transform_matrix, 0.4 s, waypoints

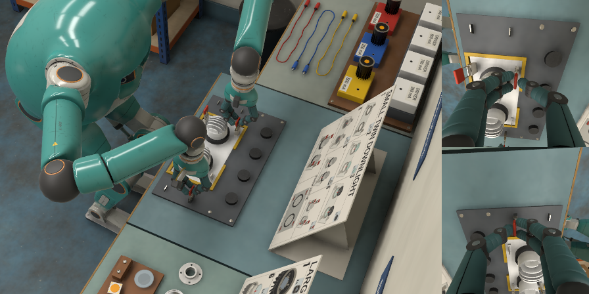R 480 -281 55, -2 -1 -100, -100 -1 2, 3, tips 0 -11 146, 12 9 147, -12 8 147. L 496 -32 64, -5 0 -100, 100 3 -5, 6, tips 0 12 144, 12 -10 146, -12 -11 146. Base. Camera 878 -997 1347, -24 54 -81, 90 43 2
right matrix: 0.013 -1.000 -0.016 0.480 -1.000 -0.013 -0.009 -0.281 0.008 0.016 -1.000 0.055; gripper: 0.003; thumb: 0.000 -0.011 0.146; index: 0.012 0.009 0.147; middle: -0.012 0.008 0.147
left matrix: -0.033 0.998 -0.049 0.496 0.999 0.033 0.005 -0.032 0.006 -0.049 -0.999 0.064; gripper: 0.006; thumb: 0.000 0.012 0.144; index: 0.012 -0.010 0.146; middle: -0.012 -0.011 0.146
base: 0.000 0.000 0.000

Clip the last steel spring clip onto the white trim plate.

right matrix: 0.013 -1.000 -0.025 0.481 -1.000 -0.012 -0.006 -0.273 0.005 0.025 -1.000 0.084; gripper: 0.000; thumb: 0.000 0.018 0.128; index: 0.012 -0.013 0.136; middle: -0.012 -0.012 0.136
left matrix: -0.033 0.998 -0.050 0.495 0.999 0.033 0.005 -0.027 0.006 -0.049 -0.999 0.108; gripper: 0.013; thumb: 0.000 0.015 0.146; index: 0.012 -0.014 0.147; middle: -0.012 -0.014 0.147
